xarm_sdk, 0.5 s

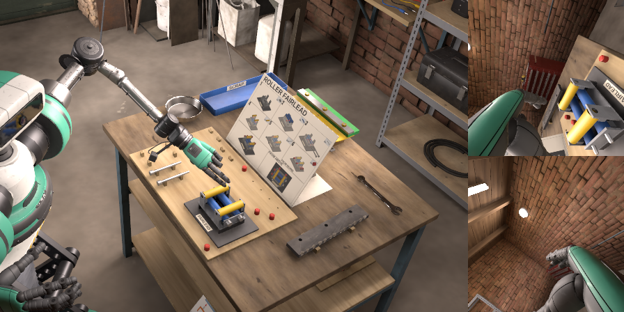R 317 -368 574, 64 76 12, 75 -65 11, 96, tips 15 -12 123, 21 106 124, 4 106 125, -13 107 122, -28 104 102. L 526 358 170, 57 26 -78, -63 75 -20, 96, tips 15 12 123, 24 -105 124, 6 -106 125, -10 -40 66, -22 -39 60. Base. Camera 645 -966 1417, -4 75 -66, 99 12 8
right.set_servo_cartesian([317.0, -367.7, 574.4, 43.0, -80.4, -173.5])
right.set_gripper_position(850)
right.move_thumb(14.9, -12.0, 123.1)
right.move_index(21.1, 105.6, 124.2)
right.move_middle(3.9, 106.3, 125.3)
right.move_ring(-12.5, 106.7, 121.6)
right.move_little(-28.2, 104.4, 102.2)
left.set_servo_cartesian([526.4, 358.2, 169.6, -165.4, 36.0, -131.5])
left.set_gripper_position(850)
left.move_thumb(14.9, 11.9, 122.9)
left.move_index(23.7, -105.3, 124.5)
left.move_middle(6.0, -106.2, 125.3)
left.move_ring(-10.1, -40.0, 66.2)
left.move_little(-21.6, -38.8, 59.8)
base.move(0.0, 0.0, 0.0)

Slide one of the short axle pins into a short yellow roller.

right.set_servo_cartesian([316.9, -367.7, 574.4, 43.0, -80.4, -173.6])
left.set_servo_cartesian([486.6, 381.1, 154.2, -161.9, 26.9, -132.8])
left.set_gripper_position(625)
left.move_thumb(14.9, -5.7, 124.3)
left.move_index(23.6, -90.8, 125.8)
left.move_middle(6.0, -90.6, 125.2)
left.move_ring(-10.1, -40.0, 66.1)
left.move_little(-21.4, -38.7, 59.8)
base.move(-0.1, -0.1, 0.0)
